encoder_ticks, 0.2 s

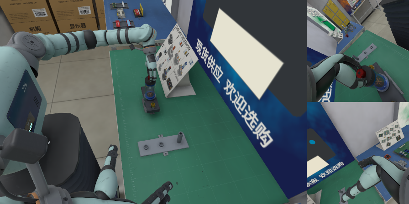R joints -3 93 54 129 -108 91 -89, 362 -303 529, 44 75 -48, 71 -63 -33, 81, tips 13 -10 103, 18 89 104, 3 90 105. L joints 48 57 -30 80 130 -99 -30, 508 280 209, 0 0 -100, -13 99 0, 28, tips 14 -19 104, 20 -60 105, 6 -60 105. Torso joints 312. Base. Camera 352 -412 801, 17 65 -74, 98 -22 3
2009,3102,2667,3514,815,3078,1031,81,13,-10,103,18,89,104,3,90,105,2596,2700,1706,2962,3532,921,1707,28,14,-19,104,20,-60,105,6,-60,105,312,0,0,2048

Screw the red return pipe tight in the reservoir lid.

2008,3102,2664,3515,813,3075,1032,81,13,-10,103,18,89,104,3,90,105,2518,2756,1729,3107,3334,1131,1949,32,13,-17,104,20,-61,105,6,-61,105,313,0,0,2048
